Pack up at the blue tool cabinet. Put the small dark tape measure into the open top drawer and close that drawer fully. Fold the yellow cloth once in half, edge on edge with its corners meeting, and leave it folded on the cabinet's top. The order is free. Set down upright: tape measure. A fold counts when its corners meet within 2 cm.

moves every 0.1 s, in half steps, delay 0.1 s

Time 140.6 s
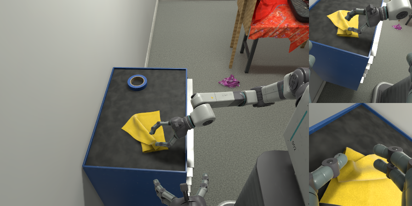C548 R490728400411543484464455582036t500473645i512526647m488526646e621728455 L511681327491550586599494514126t500575645i512426647m488426647e572728254

R447494576495474478500e447434559
R447502582495474476500e450448535
R447504582495472476500e445462516
R449502576495472478500e437474497
R452506571495474478500
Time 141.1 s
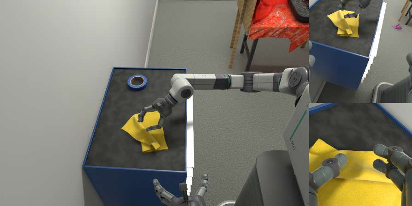C548 R477726420427558464438468572036t500473645i512526647m488525646e608713467 L511681327491550586599494514126t500575645i512426647m488426647e572728254

R456504565494476480500
R465504551495480485500
R478502534498486489500
R490498516
hold
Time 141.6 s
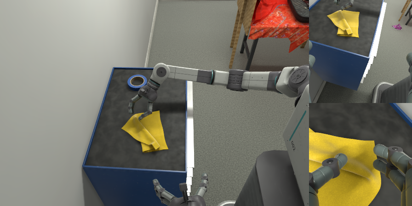C548 R467729435447567448421483559036t500473645i512526647m488525646e591707463 L511681327491550586599494514126t500575645i512426647m488426647e572728254

hold
hold
R490510483500500500500
R475524467
R469530458
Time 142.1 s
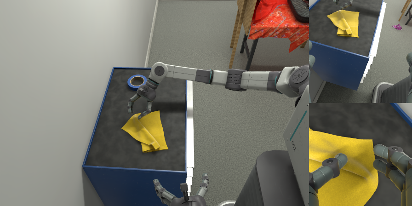C548 R466729435447567448420483558036t500473645i512526647m488525646e589707462 L511681327491550586599494514126t500575645i512426647m488426647e572728254

R469530458
R474526463
R482522471
R488518483
R495520488
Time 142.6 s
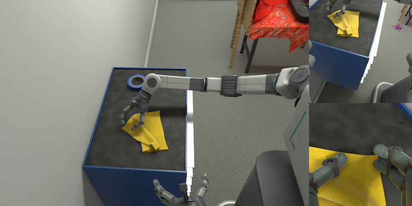C548 R457738425448567447420483558036t500473645i512526647m488525646e582709455 L511681327491550586599494514126t500575645i512426647m488426647e572728254

R496520491
R498520493
hold
R502504499
hold
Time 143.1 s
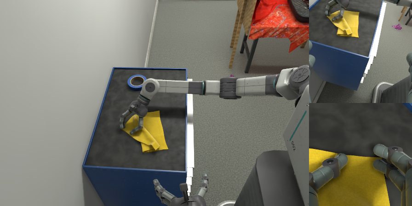C548 R456742423447567447420483558035t500474645i512526647m488525646e581710452 L511681327491550586599494514126t500575645i512426647m488426647e572728254

Rt500500501
Rt500502501i500497500m500498500
Rt500504501i500495500m500495501
Rt500505500i500495500m500495500
Rt500505500i500495500m500495500
Rt500505500i500495500m500494500
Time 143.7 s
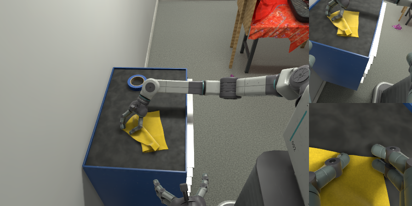C548 R455742423447567447421483558029t500477646i512522647m488523647e580710452 L511681327491550586599494514126t500575645i512426647m488426647e572728254

Rt500505500i500495500
Rt500505500i500494500m500494500
Rt500505500i500494500m500493499
Rt500505500i500494500m500493499
Rt500505500i500494500m500493499
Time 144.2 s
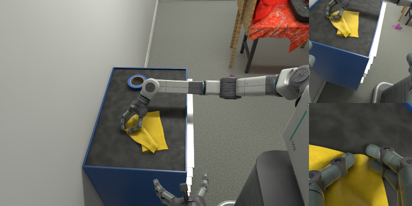C548 R455742424447567448421482558016t500484646i512515647m488519647e580710452 L511681327491550586599494514126t500575645i512426647m488426647e572728254

Rt500505500i500494500m500493499
Rt500505500i500494500m500499500
Rt500505500i500494500
Rt500505500i500494500
Rt500506499i500493499
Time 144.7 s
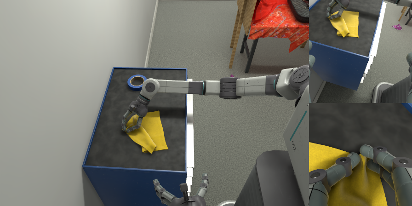C548 R455742423447567448421482558004t500491646i512507647m488517647e581710452 L511681327491550586599494514126t500575645i512426647m488426647e572728254

Rt500507500
Rt500507497i500492497m500494499
Rt500520489i500482491m500484494
Rt500530480i500473485m500474489
Rt500530478i500473483m500473487
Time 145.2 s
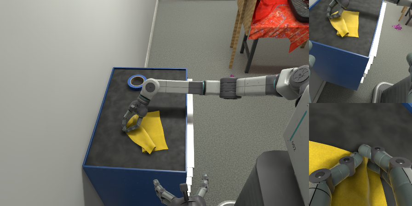C548 R455742423447567448421482558000t500497645i512502647m488515647e581710452 L511681327491550586599494514126t500575645i512426647m488426647e572728254

R507500498t500528480i500475485
R509482498503498505500
R512458501507498512500i500481488
R520436509508506516500e533504526
R534430514507512520500
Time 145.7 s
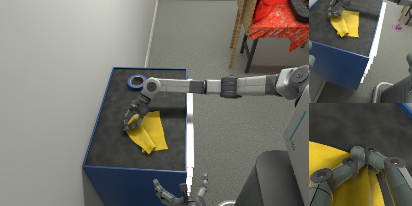C548 R456739424445566449421478557000t500500643i512495644m488514646e583710455 L511681327491550586599494514126t500575645i512426647m488426647e572728254

R551442520507514520500
R560454525508516518500
R565468528505520515500
R561484527501520513500t500526481
R552494523500518508500
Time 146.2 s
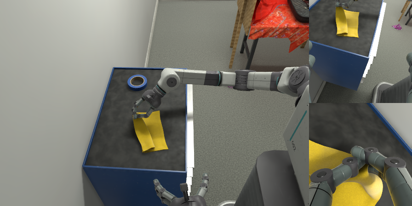C548 R469725430427558463435461566000t500500643i512495644m488514646e602710467 L511681327491550586599494514126t500575645i512426647m488426647e572728254

R536496513499514506500
R519498505
hold
hold
hold
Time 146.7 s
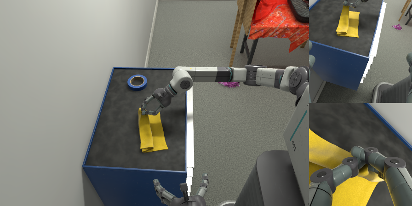C548 R477725434421554471445458572000t500500643i512495644m488514646e614709472 L511681327491550586599494514126t500575645i512426647m488426647e572728254

hold
hold
R502496499
hold
hold
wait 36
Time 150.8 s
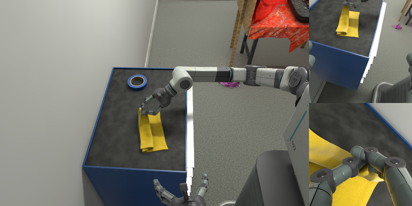C548 R477725434421555471444458572000t500500643i512495644m488514646e613709472 L511681327491550586599494514126t500575645i512426647m488426647e572728254

hold
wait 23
R504498499500502500500
R512500503500510502500e513508497
R519504509499518506500
R524508510498524508500
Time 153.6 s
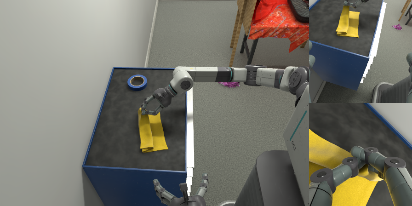C548 R478725434420554473447458574000t500500643i512495644m488514646e615709472 L511681327491550586599494514126t500575645i512426647m488426647e572728254

R526510510500526510500
R529516509500526510500
R527522508498522508500
R521530507499512504500
R518536504
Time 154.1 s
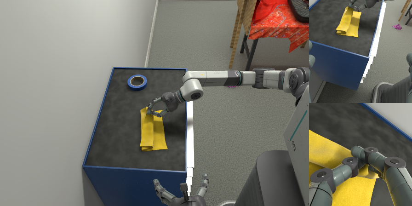C548 R484730438412547491468456584000t500500643i512495644m488514646e625714470 L511681327491550586599494514126t500575645i512426647m488426647e572728254

R516532502500502500500
R512526501
R509514498
hold
hold
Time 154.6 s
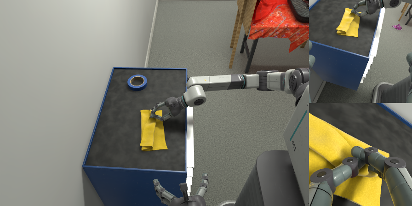C548 R488738439412547493470456585000t500500643i512495644m488514646e630715469 L511681327491550586599494514126t500575645i512426647m488426647e572728254

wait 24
R502496499t500525482i500482488
Rt500512491i500495495m500486493
R504494499t500479503i500527504m500512501
Rt500457504i500548504m500532501
R504496499t500449503m500536501
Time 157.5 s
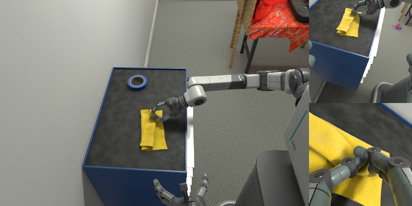C548 R488738439412547493470456585000t500496643i512502644m488517646e630715469 L511681327491550586599494514126t500575645i512426647m488426647e572728254

R506494499t500460500i500532501m500530499
R519480498i500519498m500514499
R531464499t500490498m500505499
R525446500
R509434498500496498500t500501500e490480516
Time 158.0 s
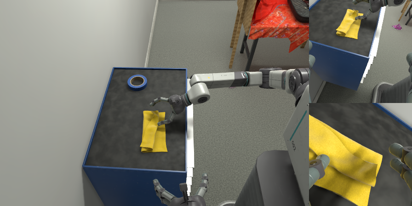C548 R492733439412547493470456585087t500446645i512548647m488551647e633713471 L511681327491550586599494514126t500575645i512426647m488426647e572728254

R489448487498488491500e464472522
R477472476496478483500e445466524
R475490476495474478500
R477498474493472478500
R480502473493472478500
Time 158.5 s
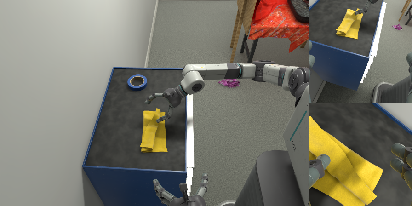C548 R488725434421558478451464579086t500448645i512550647m488551646e624706476 L511681327491550586599494514126t500575645i512426647m488426647e572728254

R480502473493472478500
R478502470493472478500
R476504470494472480500
R476504470494472480500
R476504470493472478500
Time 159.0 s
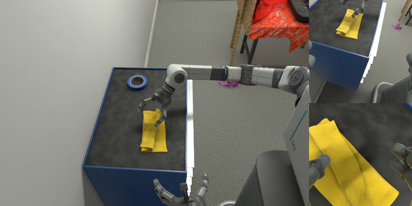C548 R482727426444569455426481565086t500448645i512550647m488551646e607707472 L511681327491550586599494514126t500575645i512426647m488426647e572728254

R480504473495474478500
R481502475494476480500
R486500480495480486500
R491500486498486491500
R496498491
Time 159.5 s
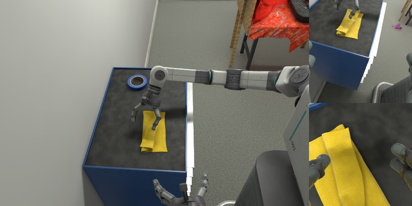C548 R476729420467574441412498547086t500448645i512550647m488551646e588705463 L511681327491550586599494514126t500575645i512426647m488426647e572728254

R501498496500498498500
hold
R502496499
R502496500500502500500
R505496512497510495500
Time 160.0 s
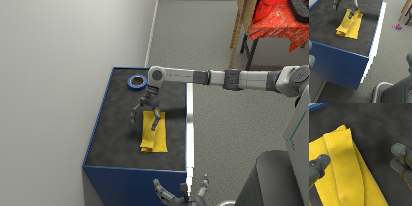C548 R476729419470574440411500545086t500448645i512550647m488551646e586705462 L511681327491550586599494514126t500575645i512426647m488426647e572728254

R511496523495518488500
R517496533492522484500
R518498537490526481500
R517498541490528481500
R516496537490528481500
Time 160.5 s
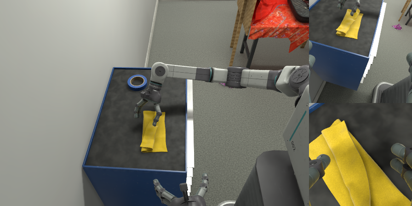C548 R479729427468574441422515561086t500448645i512550647m488551646e590704465 L511681327491550586599494514126t500575645i512426647m488426647e572728254

R516496537492526482500
R515498532492522484500
R512498526493518488500
R508496516496512493500
R504496507499506496500
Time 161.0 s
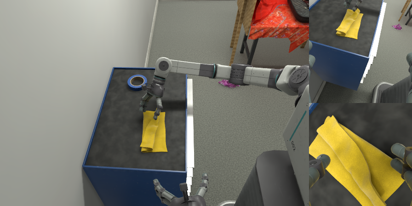C548 R483729436466574442440530574086t500448645i512550647m488551646e595703469 L511681327491550586599494514126t500575645i512426647m488426647e572728254

hold
hold
R517512496
R532526493e530518503
R540528489
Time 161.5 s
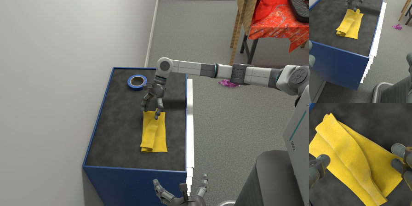C548 R485731437467575442441531575086t500448645i512550647m488551646e596703469 L511681327491550586599494514126t500575645i512426647m488426647e572728254

R537520484
R532510479
R527502474
R520498468
R512496466
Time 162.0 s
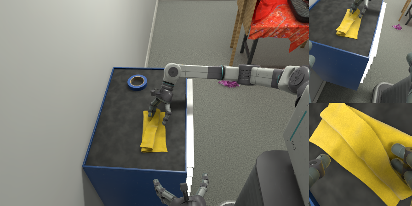C548 R493735432466575442441531575086t500448645i512550647m488551646e605706471 L511681327491550586599494514126t500575645i512426647m488426647e572728254

R509496463
R505496460
R504494464
R504494468
R503496480m500499500
